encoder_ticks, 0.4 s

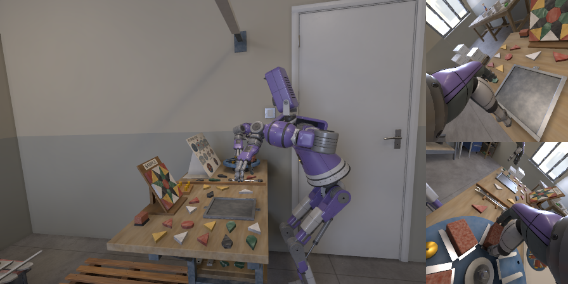R joints 81 74 -50 124 105 -67 -37, 392 -193 98, 0 1 -100, 18 98 1, 54, tips 15 14 124, 24 82 126, 6 82 125, -10 43 56. L joints 132 91 -94 129 59 -95 84, 415 423 158, 0 0 -100, -64 -77 0, 96, tips 15 12 123, 21 -106 124, 4 -106 125, -13 -107 122. Torso joints 397. Base. Camera 508 1527 480, 4 -99 -15, -100 -3 -5
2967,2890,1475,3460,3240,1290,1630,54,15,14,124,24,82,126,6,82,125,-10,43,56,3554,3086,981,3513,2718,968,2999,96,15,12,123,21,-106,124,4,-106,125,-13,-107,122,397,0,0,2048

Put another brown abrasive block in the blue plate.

2967,2889,1476,3460,3239,1289,1632,51,15,14,124,24,82,126,6,82,125,-10,43,56,3554,3086,982,3513,2718,967,2999,96,15,12,123,21,-106,124,4,-106,125,-13,-107,122,397,0,0,2048
